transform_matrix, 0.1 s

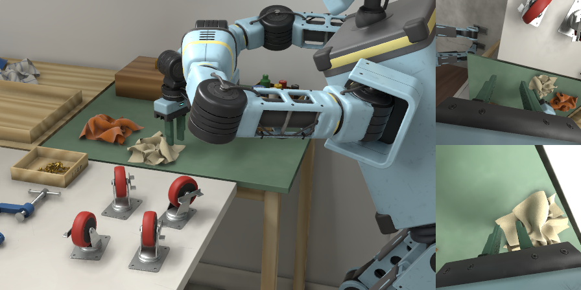R 595 24 894, 0 0 -100, 31 95 0, 31. L 420 172 1054, 3 -17 -99, 99 11 1, 50. Base. Camera -161 1634 1748, 33 -84 -44, -93 -37 1
right matrix: -0.951 0.311 0.000 0.595 0.311 0.951 0.002 0.024 0.001 0.002 -1.000 0.894; gripper: 0.031
left matrix: -0.104 0.994 0.025 0.420 0.980 0.106 -0.168 0.172 -0.169 0.007 -0.986 1.054; gripper: 0.050
base: 0.000 0.000 0.000

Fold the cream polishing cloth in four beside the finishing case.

right matrix: -0.890 0.455 0.000 0.596 0.455 0.890 0.002 0.024 0.001 0.002 -1.000 0.896; gripper: 0.034
